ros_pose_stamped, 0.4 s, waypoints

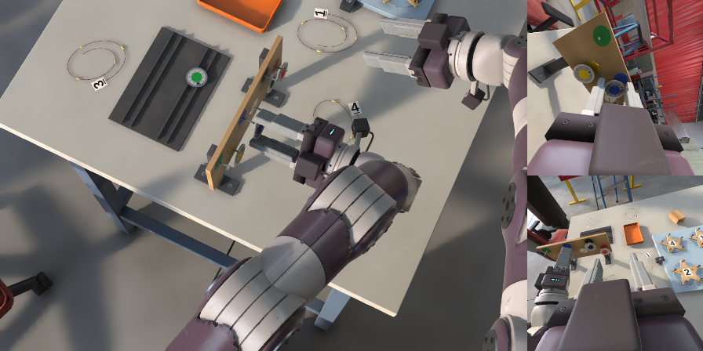R 636 11 1085, 22 85 -48, 97 -26 -1, 50. L 498 164 995, 26 96 -11, 56 -6 83, 37. Base. Camera 70 77 2160, 29 6 -95, 20 -98 0
right_pose: {position: {x: 0.6361, y: 0.0112, z: 1.0854}, orientation: {x: -0.686, y: -0.521, z: -0.399, w: 0.314}}
right_gripper: {position: 0.0500}
left_pose: {position: {x: 0.4980, y: 0.1642, z: 0.9948}, orientation: {x: -0.309, y: -0.677, z: -0.659, w: 0.106}}
left_gripper: {position: 0.0368}
base: {forward: 0.0000, left: 0.0000, turn_left: 0.000}

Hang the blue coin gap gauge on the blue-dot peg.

right_pose: {position: {x: 0.6360, y: 0.0113, z: 1.0854}, orientation: {x: -0.686, y: -0.521, z: -0.399, w: 0.313}}
left_pose: {position: {x: 0.5000, y: 0.1695, z: 0.9936}, orientation: {x: -0.309, y: -0.677, z: -0.660, w: 0.106}}
left_gripper: {position: 0.0260}
